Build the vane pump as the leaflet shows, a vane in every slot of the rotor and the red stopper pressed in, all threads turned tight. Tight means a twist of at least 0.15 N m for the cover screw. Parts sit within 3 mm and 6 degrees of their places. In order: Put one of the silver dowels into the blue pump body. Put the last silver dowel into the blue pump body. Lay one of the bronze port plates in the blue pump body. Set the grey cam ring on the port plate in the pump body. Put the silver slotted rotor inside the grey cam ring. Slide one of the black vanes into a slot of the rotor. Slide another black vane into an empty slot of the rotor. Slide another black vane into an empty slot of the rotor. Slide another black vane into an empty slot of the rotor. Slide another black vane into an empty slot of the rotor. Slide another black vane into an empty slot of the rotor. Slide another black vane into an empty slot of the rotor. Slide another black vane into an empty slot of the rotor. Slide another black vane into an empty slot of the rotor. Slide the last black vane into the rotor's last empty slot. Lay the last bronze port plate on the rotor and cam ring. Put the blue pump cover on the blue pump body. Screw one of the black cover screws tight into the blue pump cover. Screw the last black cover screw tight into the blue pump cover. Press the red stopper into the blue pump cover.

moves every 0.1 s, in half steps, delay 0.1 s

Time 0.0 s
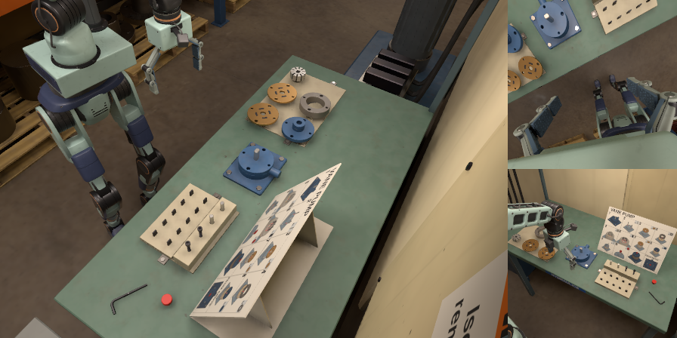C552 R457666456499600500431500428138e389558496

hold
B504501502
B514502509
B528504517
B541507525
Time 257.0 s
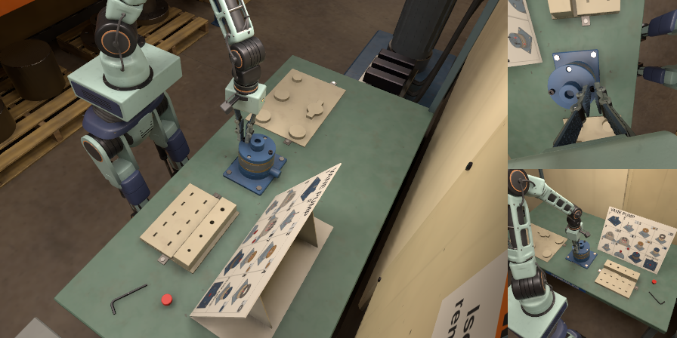C552 R504703441499600501411499546011e463569484

R501500502500606500500
R501500502500604500500e520518542
R500500500498588501500
R500500500498564501500
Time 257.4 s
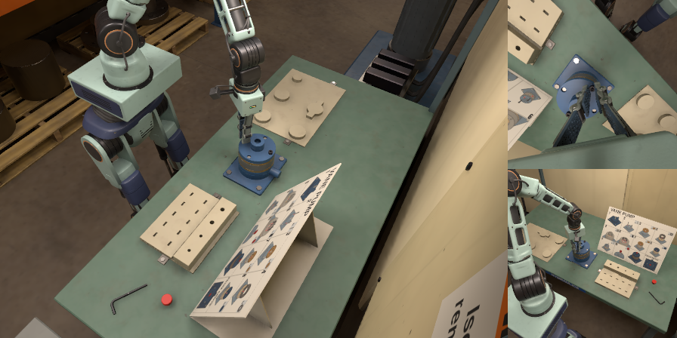C552 R505703441499600500474500597012e468573494

R498500501500536500500
R498500501
hold
hold
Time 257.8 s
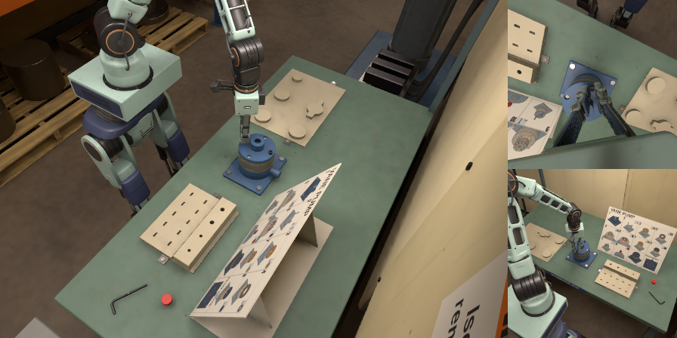C552 R505703441499600500490500600012e468574495

R500500500501498502510
R500500500501498502506
R498500501500500500500
hold
hold
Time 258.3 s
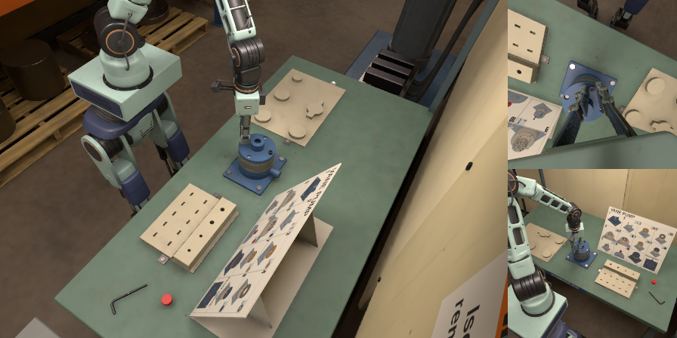C552 R504703441499600500490499600018e468574495

R502500499
hold
hold
hold
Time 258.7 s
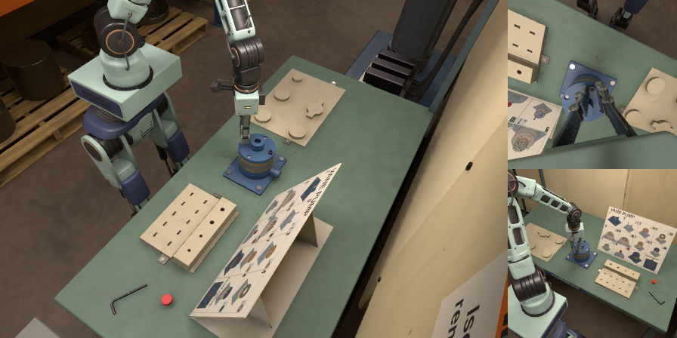C552 R504703441499600500490500600018e468574495

R500484500
R500470500500500500526
R497460497500498500500
R494458485500494500500
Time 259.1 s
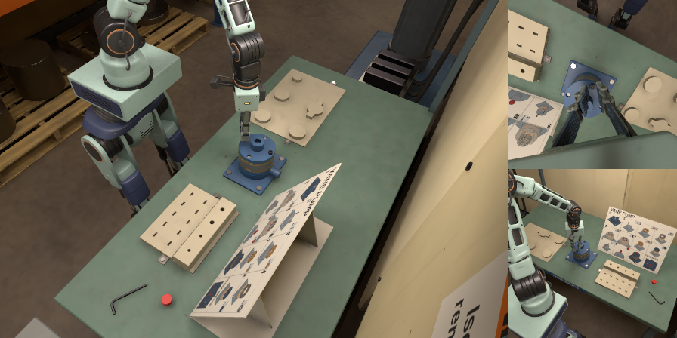C552 R504699441499600500490500599024e466573496

R485468459500486500500
R473482429500478500500
R466498408501470502500
R462508399501466502500
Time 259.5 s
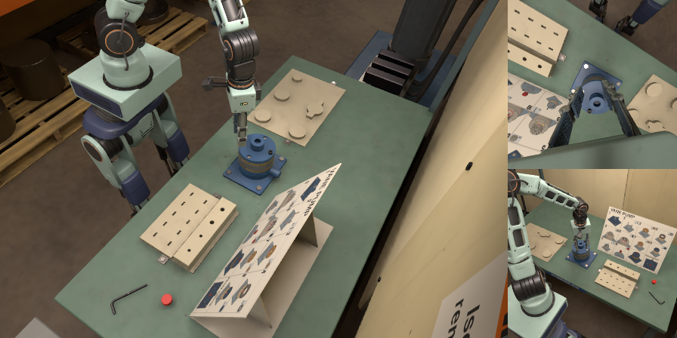C552 R500693430499600500477499597044e463570491

R460514400500464500500
R460518398497466499500
R460518398497466499500
R460518400500464500500
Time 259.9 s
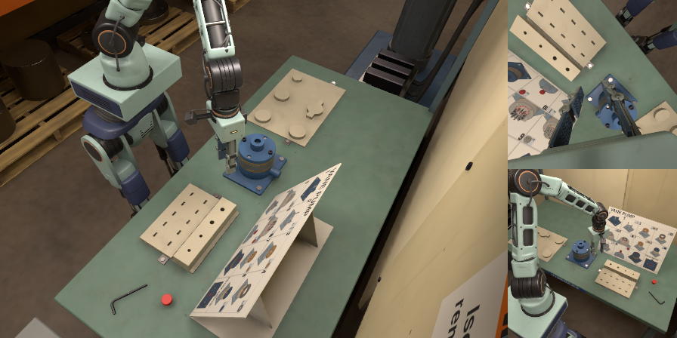C552 R490697405499600501450499586044e468573471

R459520396500464500500
R460520398497466499500
R460518398497466499500
R460518398497466499500
